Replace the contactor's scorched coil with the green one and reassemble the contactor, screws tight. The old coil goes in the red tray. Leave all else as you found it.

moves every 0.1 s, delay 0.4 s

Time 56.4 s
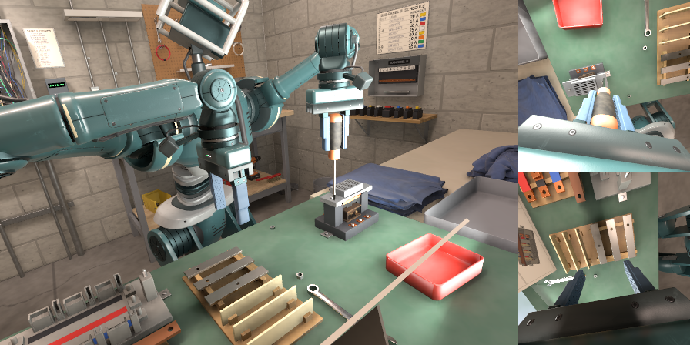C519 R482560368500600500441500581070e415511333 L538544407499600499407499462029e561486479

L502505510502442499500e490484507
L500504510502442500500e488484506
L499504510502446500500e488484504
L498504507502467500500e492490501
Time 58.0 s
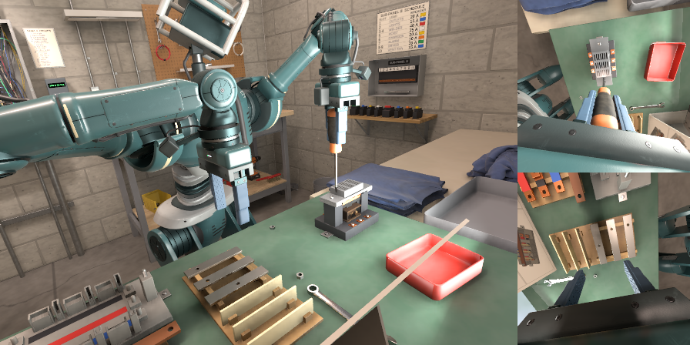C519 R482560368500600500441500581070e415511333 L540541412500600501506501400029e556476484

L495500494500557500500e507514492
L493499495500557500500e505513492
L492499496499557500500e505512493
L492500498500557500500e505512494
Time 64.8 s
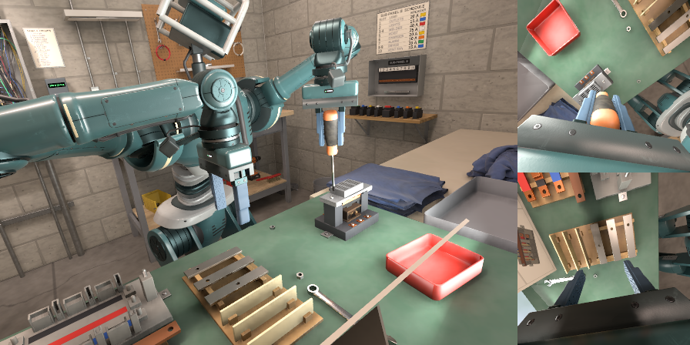C519 R482560368500600500441500581070e415511333 L535541407501600500415501552029e562489477

L497499508500557500500e507514502
L499499509500556500500e506512502
L502499509500557500500e506512504
L503499508500557500500e505511503
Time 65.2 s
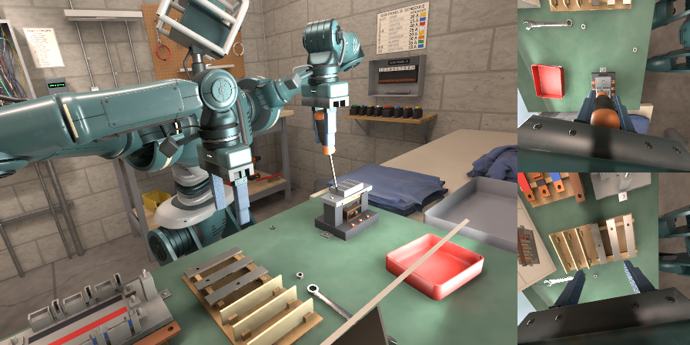C519 R482560368500600500441500581070e415511333 L532541409500600500475501597029e564493477

L504500507500556500500
L505499506500553500500
L504500504500533500500
L501500501500511500500
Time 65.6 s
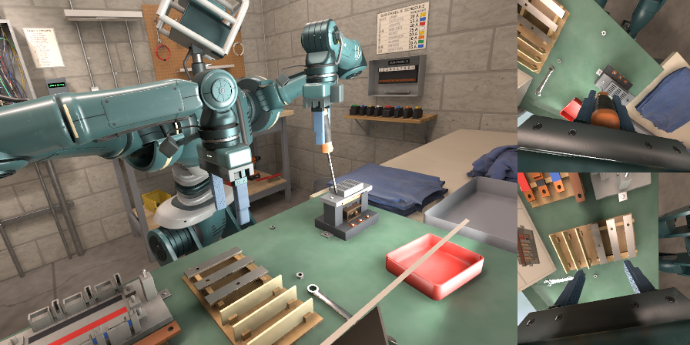C519 R482560368500600500441500581070e415511333 L532541413500600500566500575029e568500479

hold
hold
L500500500
hold
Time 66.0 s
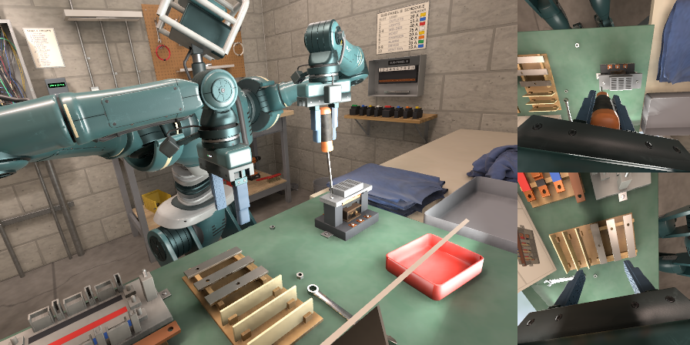C519 R482560368500600500441500581070e415511333 L534540415500600500594501533029e569504479

L500503500
L501510498
L501513498500500499500
L500511499
L499507499500488500500e499497500
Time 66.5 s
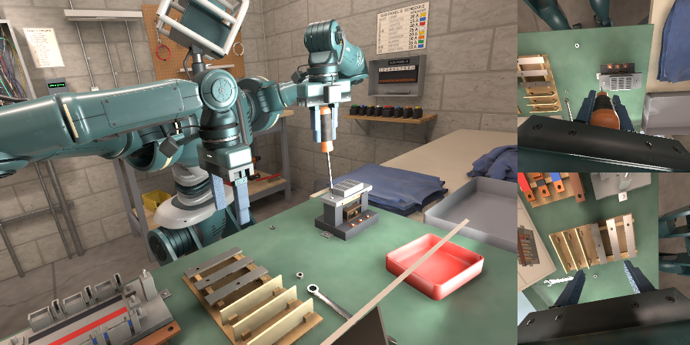C519 R482560368500600500441500581070e415511333 L534541415500600500594500533029e569504479

L497507496501464500500e497493497
L496506493501448500500e496492495
L498506492501443500500e495490495
L500506493501442499500e494488495
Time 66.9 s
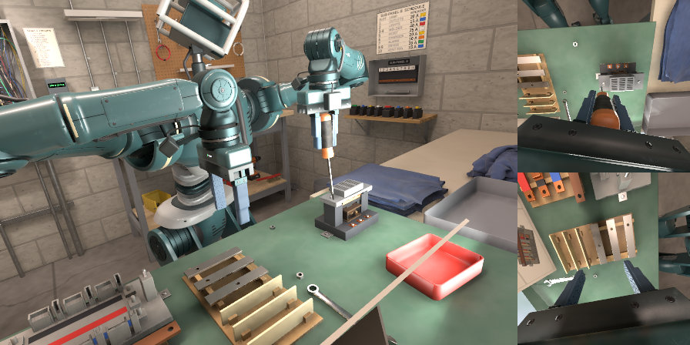C519 R482560368500600500441500581070e415511333 L533544415500600499592500540029e570505479

L502506493502442499500e494489495
L503506493503442500500e494490495
L504506493502442501500e495490496
L506506495502442501500e495490497
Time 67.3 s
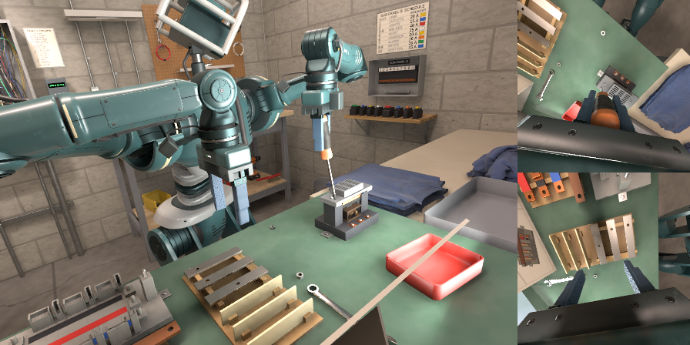C519 R482560368500600500441500581070e415511333 L531544411500600498533502594029e568500477

L507506497503442501500e495491498
L508506498502442501500e496492500
L508506499502442502500e496491502
L508506501502442502500e497491503
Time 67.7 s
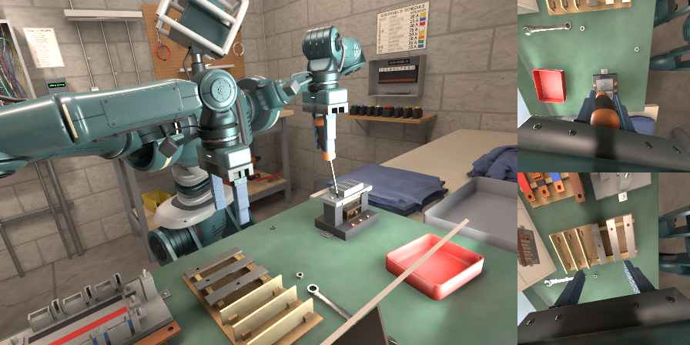C519 R482560368500600500441500581070e415510333 L533544407501600498449502586029e565495476

L508506502501442502500e497491504
L507506504501443502500e497490507
L506506506500443502500e497490508
L505506506500442502500e497490509
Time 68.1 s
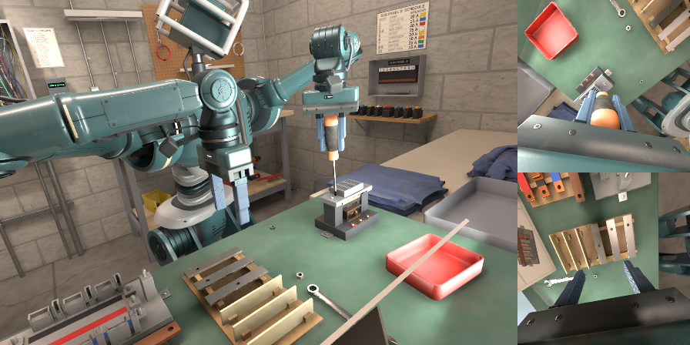C519 R482560368500600500441500581070e415511333 L536544406501600499404502526029e563491477

L503506507500442503500e496489509
L501506508499443502500e495488510
L500505508499442501500e494487510
L499505508499442501500e492486509
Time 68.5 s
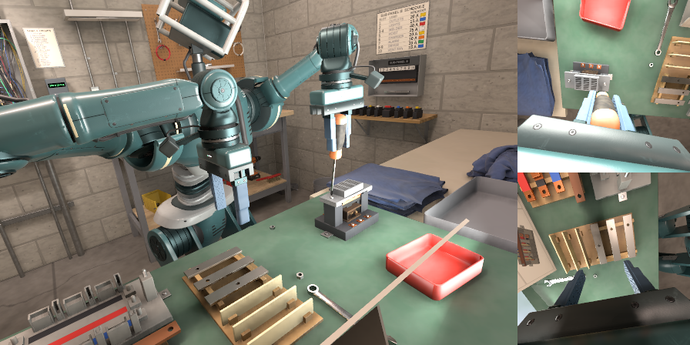C519 R482560368500600500441500581070e415511333 L540544408502600500418501443029e561485479

L497505507499442501500e489484508
L497505505499455500500e491487506
L499505502499478500500e496494503
hold
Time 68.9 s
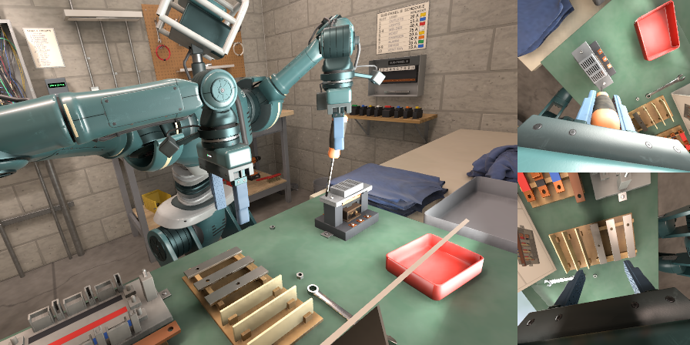C519 R482560368500600500441500581070e415511333 L541544412500600501501501400029e557477484

hold
hold
L500498498
L501493498499504499500
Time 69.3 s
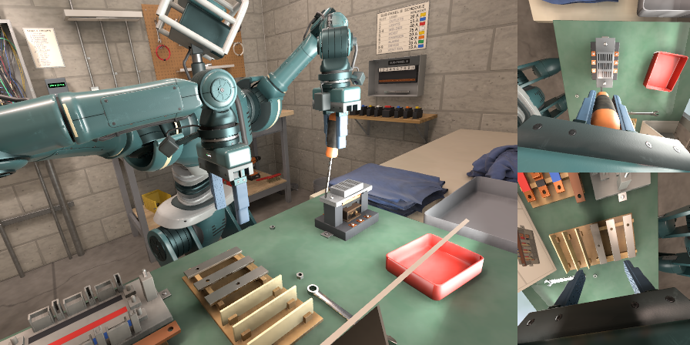C519 R482560368500600500441500581070e415511333 L540544414499600501541501409029e554474485

L502492496499524499500
L502495494500545500500
L502499492500555500500e511516492
L500500492500557500500e508514492
L497500493500556500500e507514491
